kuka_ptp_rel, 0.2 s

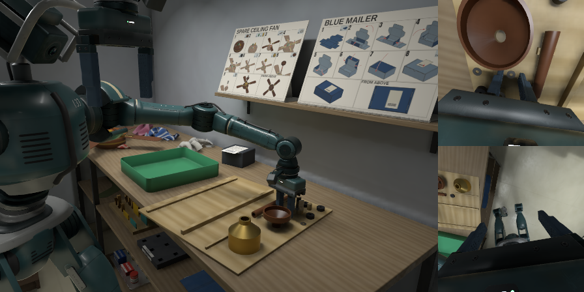R joints 150 20 -119 82 -36 97 -129, 404 -99 424, 0 0 -100, 0 -100 0, 110. L joints 82 44 -96 53 93 -77 67, 579 401 20, 0 -1 -100, -85 53 -1, 32. Torso joints 350. Base. Camera 747 -498 477, -39 88 -26, 91 40 1

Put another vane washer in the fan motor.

R: PTP_REL {A1 -0.06, A2 0.00, A3 -0.03, A4 -0.07, A5 -0.02, A6 0.01, A7 -0.07}
L: PTP_REL {A1 -0.02, A2 -0.11, A3 -0.02, A4 -0.15, A5 -0.01, A6 0.02, A7 -0.03}
L: GRIP(0.0)
